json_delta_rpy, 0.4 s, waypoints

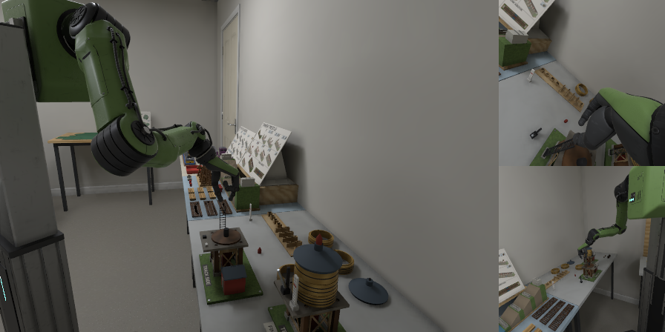R 313 -362 204, -6 -9 -99, 80 -60 0, 7, tips 15 30 125, 16 62 126, 6 43 74, -10 40 66. Base. Camera -316 -872 524, 80 54 -26, 57 -82 3

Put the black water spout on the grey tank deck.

{"arm": {"position": {"x": 20.8, "y": 15.9, "z": -31.9}, "rotation": {"roll": -5.8, "pitch": 2.2, "yaw": 25.9}, "index": {"index_x": -0.1, "index_y": 0.4, "index_z": 0.1}, "middle": {"middle_x": 0.0, "middle_y": 0.0, "middle_z": -0.1}, "ring": {"ring_x": 0.0, "ring_y": 0.0, "ring_z": -0.7}}}
